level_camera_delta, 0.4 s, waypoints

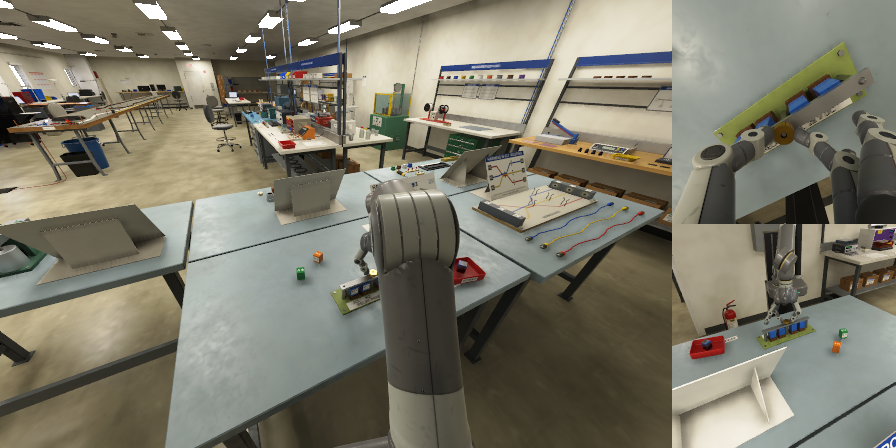R 139 596 608, 0 100 -1, 98 0 -21, 24, tips 0 -25 175, 30 98 176, 0 22 178, -30 95 177. Base. Camera 695, 0 54 84, 100 0 0

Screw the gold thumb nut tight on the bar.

R499500502500599500485t500512496i500501500m500480492r500500499 B500500500
